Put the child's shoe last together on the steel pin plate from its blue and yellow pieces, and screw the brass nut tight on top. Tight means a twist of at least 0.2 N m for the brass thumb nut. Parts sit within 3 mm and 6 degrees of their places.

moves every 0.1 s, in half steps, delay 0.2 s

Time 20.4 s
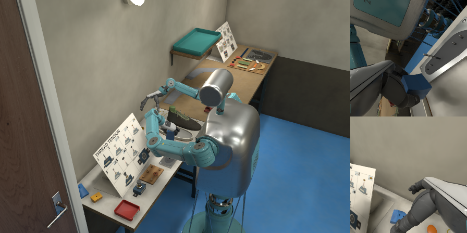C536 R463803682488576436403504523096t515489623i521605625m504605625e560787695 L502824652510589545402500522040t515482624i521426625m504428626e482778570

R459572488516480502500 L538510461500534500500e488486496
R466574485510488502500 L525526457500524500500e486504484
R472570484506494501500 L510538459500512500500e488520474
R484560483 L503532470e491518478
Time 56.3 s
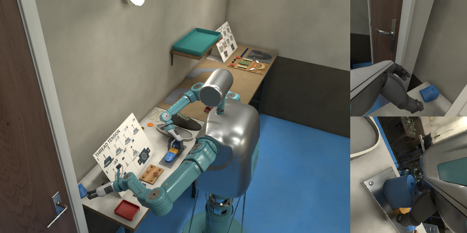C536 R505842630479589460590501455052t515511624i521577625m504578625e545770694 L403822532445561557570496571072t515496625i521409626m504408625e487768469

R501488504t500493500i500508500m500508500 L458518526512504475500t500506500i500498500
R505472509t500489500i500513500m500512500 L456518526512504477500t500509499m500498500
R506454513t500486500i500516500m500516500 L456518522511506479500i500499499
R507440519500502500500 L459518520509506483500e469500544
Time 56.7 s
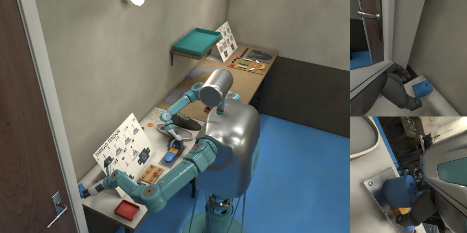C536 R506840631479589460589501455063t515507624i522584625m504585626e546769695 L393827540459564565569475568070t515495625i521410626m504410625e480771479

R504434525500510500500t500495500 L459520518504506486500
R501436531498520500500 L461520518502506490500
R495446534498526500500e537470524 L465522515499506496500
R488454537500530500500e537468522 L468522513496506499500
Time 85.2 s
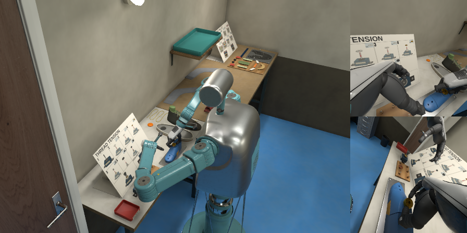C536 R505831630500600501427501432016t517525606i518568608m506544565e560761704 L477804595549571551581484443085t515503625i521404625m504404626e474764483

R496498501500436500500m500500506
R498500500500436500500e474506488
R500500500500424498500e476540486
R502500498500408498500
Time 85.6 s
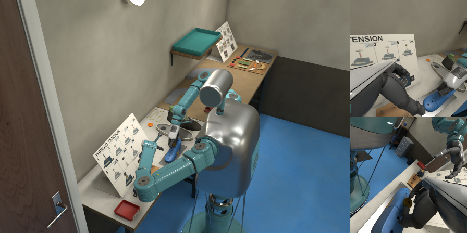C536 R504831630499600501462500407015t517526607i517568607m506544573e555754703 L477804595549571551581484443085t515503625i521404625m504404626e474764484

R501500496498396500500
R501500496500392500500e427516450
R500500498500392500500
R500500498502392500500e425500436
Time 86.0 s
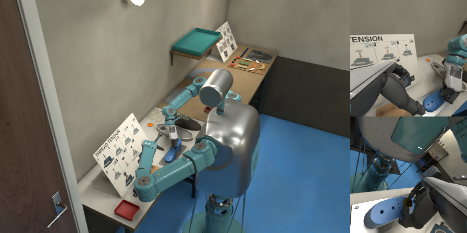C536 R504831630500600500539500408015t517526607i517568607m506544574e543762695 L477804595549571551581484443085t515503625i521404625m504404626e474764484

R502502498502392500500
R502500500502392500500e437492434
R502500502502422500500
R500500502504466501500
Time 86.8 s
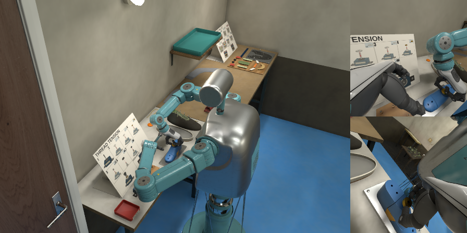C536 R505831629500600500598500479015t517526607i517568607m506544574e526762678 L477804595549571551581484443085t515503625i521404625m504404626e474764484

R499502504500508500500t501505500
R500500502500512500500i501495500
R500500500500516500500t500500499i500499499
R500502500500524500500t500503498i500496498m500500498
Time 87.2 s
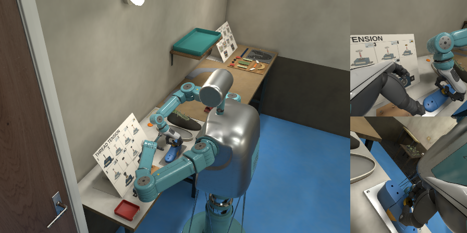C536 R505831630500600500596500473011t517529607i518565608m506544574e527762679 L477804595549571551581484443085t515503625i521404625m504404626e474764483

R500502500500556502500t501507496i501493496m500500497e527500532
R498500502500588502500m500500497
R498500502500602500500t501508497i501491497m500500497
R500500502500606500500m500500497e572496561
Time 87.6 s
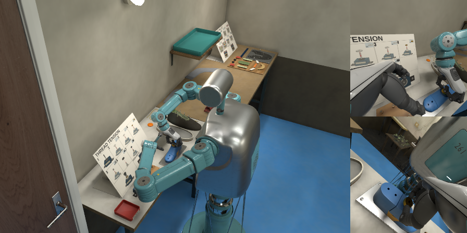C536 R505831630499600500584501446011t517529606i518565607m507544572e530762683 L477804595549570551581484443085t515503625i521404625m504404626e474764483

R500500502498608500500m500500497
R500500502498606500500m500500497e573484550
R499500504500596500500
R499502504500588500500m500500497
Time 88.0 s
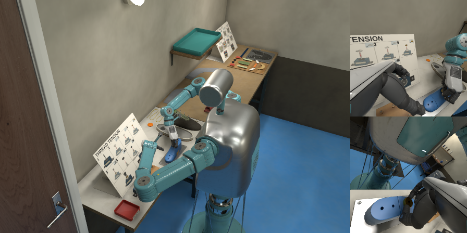C536 R504831630500600500521500402011t517529606i517565608m507544568e545762696 L477804595549570551581484443085t515503625i521404625m504404626e474764483

R500502502500582500500
R500502502498574500500m500500497e538500518
R502502500498570500500e540532514
R502502500500574500500
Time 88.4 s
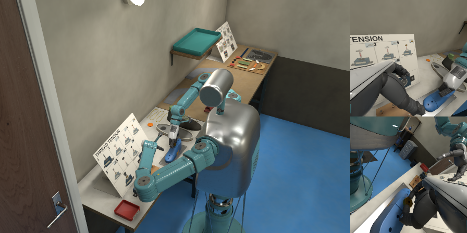C536 R504831630500600501458501409010t517529606i517565608m507544565e556757702 L477804595549571551581484443085t515503625i521404625m504404626e474764483

R502502500502580500500
R500502500500584500500
R500502502500594502500
R500500502500602500500
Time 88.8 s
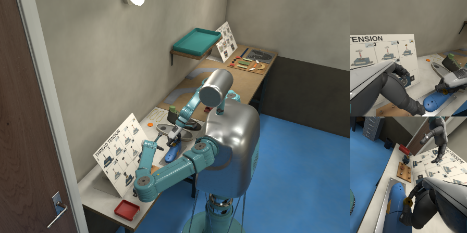C536 R505831631501600500416501446010t517529606i517565608m507544563e562765704 L477804595549571551581484443085t515503625i521404625m504404626e474764484

R500500502500606500500e443568451
R500500500502602500500
R500500500502568500500
R500500500502528500500
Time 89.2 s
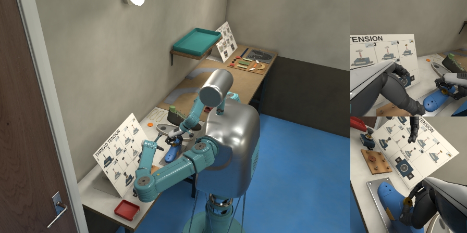C536 R505831631500600499403500526010t517529606i517565608m507544563e553783694 L477804595549571551581484443085t515503625i521404625m504404626e474764484

hold
R498500502
Rt501506498i502493497m500501500
R498500502500496500500t500503499i500497499
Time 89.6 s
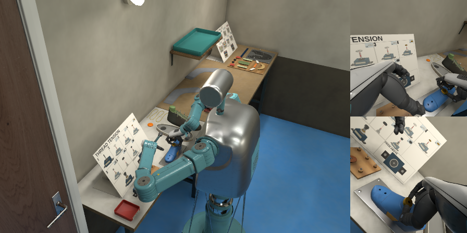C536 R505831631500600500407500537010t517529606i517565608m507544563e551786691 L477804595549571551581484443085t515503625i521404625m504404626e474764484

R498500502500494500500t500499500i500501500m500499500
R498500502500488500500m500499500
R498500500500478500500t500498500i500503500e512480516
R498502500500448498500t499498500
R498502502500414498500
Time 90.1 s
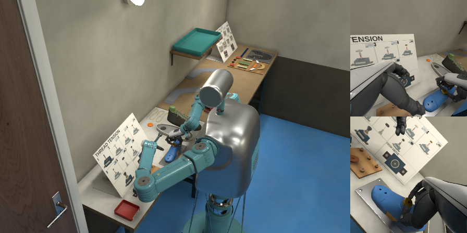C536 R505831631500600500406500533012t517527607i517565608m507544563e552785693 L477804595549571551581484443085t515503625i521404625m504404626e474764484

R500502502500396500500t499499499e559430551
R500500500500392500500
R500498498498402500500i499501500m500500503
R498496498496414499500m500500506e492430511
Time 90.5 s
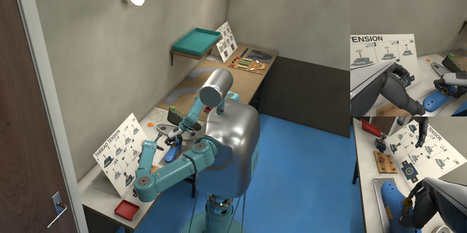C536 R505832631500600501402501479015t517525607i517567608m507544563e561774701 L477804595549571551581484443085t515503625i521404625m504404626e474764483

R498498500498420500500m500500506
R496498501498426502500t501500501m500500506
R496498499498430500500i500500499m500500505
R498498500500428500500m500500504e472512488
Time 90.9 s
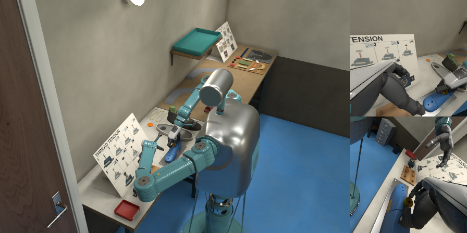C536 R505832631500600501441501419016t516525606i517568608m507543569e558757704 L477804595549571551581484443085t515503625i521404625m504404626e474764484

R500500498500414500500t500501500
R502500498500400500500
R501498496500392500500
R501500496500392500500
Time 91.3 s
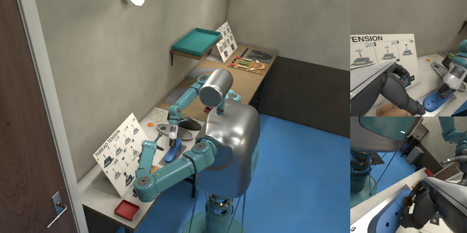C536 R504831631500600501487501401016t517525607i517568607m507543574e553760701 L477804595549571551581484443085t515503625i521404625m504404626e474764484

R500500498500392500500
R500500500500392500500e425500436
R502502500502392500500
R502500500504398501500
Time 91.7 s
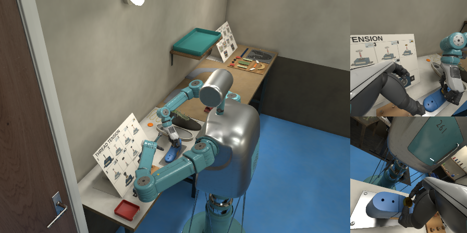C536 R504831630499600499562500421015t517526607i517568607m507543574e538764691 L477804595549571551581484443085t515503625i521404625m504404626e474764484

R500500500504436501500e464490458
R500500502502476500500
hold
hold
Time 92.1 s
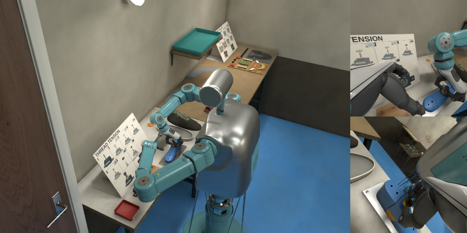C536 R505831630500600499597500476015t517526607i517568607m507543574e527763679 L477804595549571551581484443085t515503625i521404625m504404626e474764484

R500502498502504500500t500502500i500498501
R500502498502506500500t500505500i500495501
R500502500500508500500i501495500
R500500500500510500500t500499500i501494500
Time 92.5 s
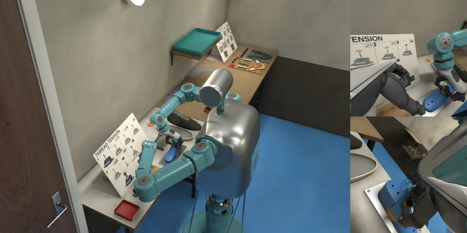C536 R505831630500600500597500477014t517527607i517567608m507543574e527763679 L477804595549571551581484443085t515503625i521404625m504404626e474764484

R500500500500514500500t500501498i500497498
R500500500500524500500t501505497i501495497m500500497
R498500500500556500500t501509496i501493495
R498500500500588500500t501508497i501493496m500500497e550502554
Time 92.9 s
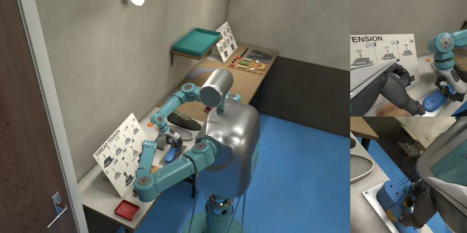C536 R505831630500600500595500468011t517527606i518564608m507543574e529764681 L477804595549571551581484443085t515503625i521404625m504404626e474764484

R500500502500604500500t501509497i502491496m500500497
R500500502500606500500m500500497e574496562
R500500502498606500500m500500497
R500500502498604502500
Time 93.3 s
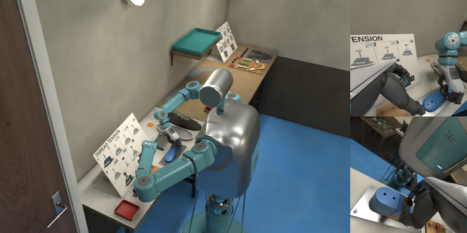C536 R505831630500600501564500423011t517529606i518565608m507543570e537764690 L477804595549571551581484443085t515503625i521404625m504404626e474764484

R500500502500598500500i501491496m500500497e565480540
R500500502500590500500
R500500502500582500500
R502500500498576500500m500501498e536500516
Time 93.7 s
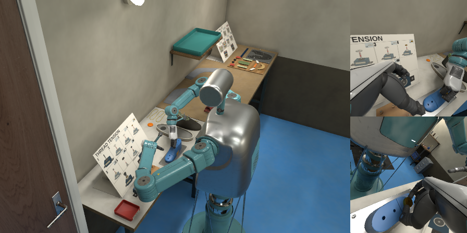C536 R504831630500600501493501400010t517529606i518565608m507544567e552762700 L477804595549571551581484443085t515503625i521404625m504404626e474764483

R502500500498574500500
R502500500500578500500
R502502498500584500500
R502502500500590500500
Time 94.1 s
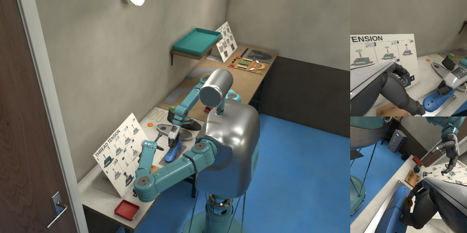C536 R504831631500600500439500420011t517529606i518565608m507544564e560761704 L477804595549570551581484443085t515503625i521404625m504404626e474764484

R500500500500598500500
R500500500500606500500
R500500500500608502500e438570444
R500500500500594500500
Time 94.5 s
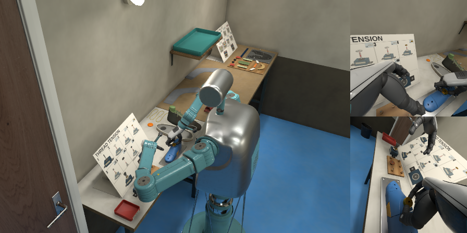C536 R505831631501600500401501484011t517529606i518565608m507545564e559778700 L477804595549571551581484443085t515503625i521404625m504404626e474764484

R500500500502556500500
hold
hold
R498498500502496498500t502507497i501492496m500501499
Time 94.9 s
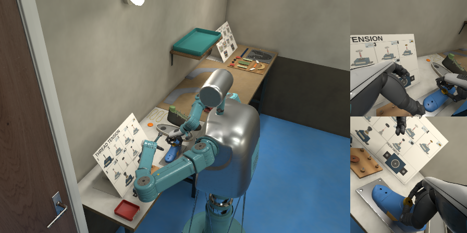C536 R505831631499600499407500537011t517529606i518565608m507545564e551786692 L477804595549571551581484443085t515503625i521404625m504404626e474764484

R498498500500492498500t501503499i501496499m500500499
R498498500500488500500t500499500i500501500m500499500
R498498500500478500500m500499501
R498500500500444498500t499498500i499502500e535460538
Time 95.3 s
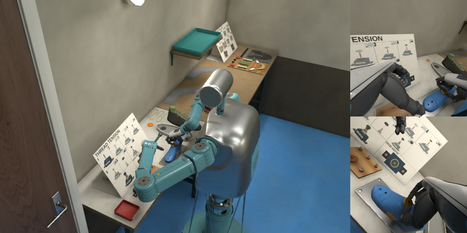C536 R505831631500600500406500535011t517529607i518564608m507545563e552785692 L477804595549571551581484443085t515503625i521404625m504404626e474764484

R498502500500410498500t500498500i500502500
R500502502500396500500t499498500i500502500e555428549
R500500500500394500500t499499499
R500498500498402500500m500500502
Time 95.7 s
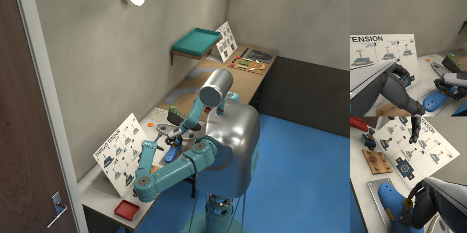C536 R505831630501600500401501487015t517526607i518567608m507544564e561774701 L477804595549571551581484443085t515503625i521404625m504404626e474764483

R498498500498412500500t501500500m500499506e488430510
R498500500498420500500m500500506
R498500500498426500500m500500506
R498500502500430500500i499500499m500500505
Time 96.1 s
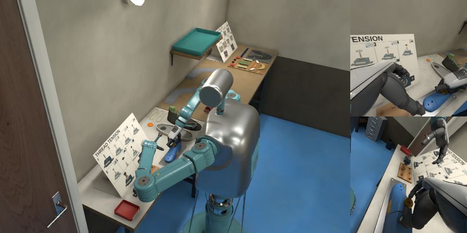C536 R505831630500600501427501431016t516525606i518568608m507544566e562763704 L477804595549571551581484443085t515503625i521404625m504404626e474764483

R498500500500428500500e470514485
R498500498500414500500e465542478
R501500496498402498500
R503498496500396498500
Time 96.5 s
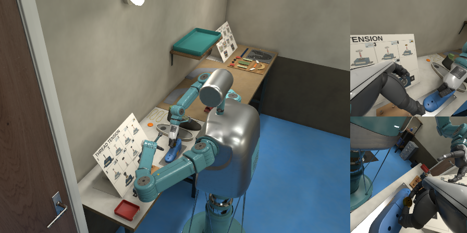C536 R504831630500600501481501402015t517525607i517568608m507543574e553761701 L477804595549571551581484443085t515503625i521404625m504404626e474764484

R502498498500392500500
R502500498500390500500e422502442
R500502500502392500500
R500500500502392500500
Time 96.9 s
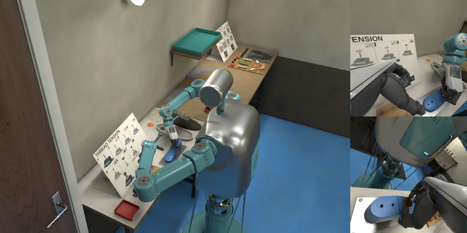C536 R505831630500600499555499417015t517525607i517568607m507543574e538765690 L477804595549571551581484443085t515503625i521404625m504404626e474764484

R502500500502402500500e443482439
R500500500504440501500
R498500502
R500502502
